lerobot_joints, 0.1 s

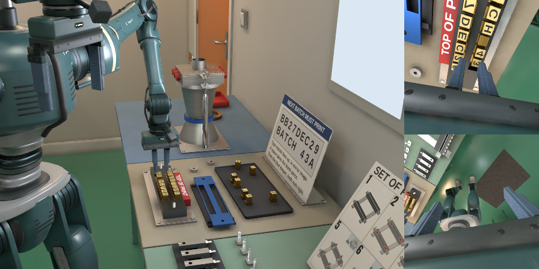R joints 151 41 -119 102 -45 97 -128, 369 -192 520, 0 0 -100, 0 -100 0, 110. L joints 30 107 -94 133 -132 36 0, 137 421 71, 0 0 -100, -74 -68 0, 23. Torso joints 491. Base. Camera 887 -752 749, -42 82 -38, 89 46 0
{"right_j1.pos": 151.1, "right_j2.pos": 40.6, "right_j3.pos": -118.8, "right_j4.pos": 102.0, "right_j5.pos": -44.7, "right_j6.pos": 97.0, "right_j7.pos": -127.6, "right_grip.pos": 100, "left_j1.pos": 29.6, "left_j2.pos": 107.3, "left_j3.pos": -93.9, "left_j4.pos": 132.7, "left_j5.pos": -132.3, "left_j6.pos": 36.2, "left_j7.pos": -0.4, "left_grip.pos": 21, "t1.pos": 490.7, "forward.pos": 0.0, "left.pos": 0.0, "turn_left.pos": 0.0}

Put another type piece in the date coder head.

{"right_j1.pos": 151.1, "right_j2.pos": 40.6, "right_j3.pos": -118.8, "right_j4.pos": 102.0, "right_j5.pos": -44.7, "right_j6.pos": 97.0, "right_j7.pos": -127.6, "right_grip.pos": 100, "left_j1.pos": 29.7, "left_j2.pos": 107.4, "left_j3.pos": -89.3, "left_j4.pos": 126.5, "left_j5.pos": -119.5, "left_j6.pos": 35.5, "left_j7.pos": -5.0, "left_grip.pos": 21, "t1.pos": 490.6, "forward.pos": 0.0, "left.pos": 0.0, "turn_left.pos": 0.0}
